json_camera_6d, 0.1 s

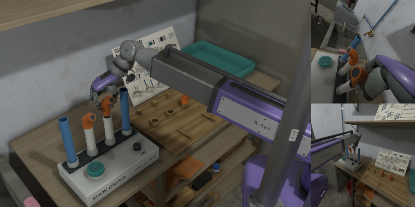R -184 4 1093, 0 80 60, -99 9 -13, 28, tips 15 23 122, 24 66 123, 6 66 123, -8 28 65, -17 31 57. Base. Camera 918, 0 -80 -60
{"arm": {"position": [-0.184, 0.004, 1.093], "rotation": [0.157, 0.590, -0.792, -0.988, 0.094, -0.125], "gripper": 0.028, "thumb": [0.015, 0.023, 0.122], "index": [0.024, 0.066, 0.123], "middle": [0.006, 0.066, 0.123], "ring": [-0.008, 0.028, 0.065], "little": [-0.017, 0.031, 0.057]}, "base": [0.000, 0.000, 0.000]}

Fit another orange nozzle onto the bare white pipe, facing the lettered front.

{"arm": {"position": [-0.183, 0.005, 1.094], "rotation": [0.157, 0.583, -0.797, -0.988, 0.095, -0.124], "gripper": 0.014, "thumb": [0.017, 0.046, 0.115], "index": [0.022, 0.054, 0.120], "middle": [0.005, 0.054, 0.118], "ring": [-0.008, 0.028, 0.063], "little": [-0.016, 0.031, 0.058]}, "base": [0.000, 0.000, 0.000]}
